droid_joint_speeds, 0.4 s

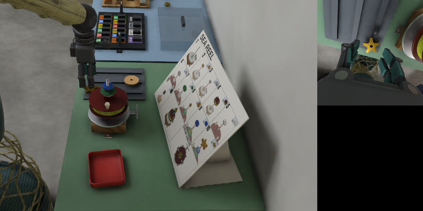R joints 152 -1 56 114 -28 -53 53, 475 192 77, -1 -1 -100, 30 -95 0, 64. Torso joints 416. Camera 926 -758 881, -15 73 -67, 97 25 6

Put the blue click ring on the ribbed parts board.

[0.12, 0.20, 0.09, -0.21, 0.09, -0.43, -0.12, 0.48, 0.000]
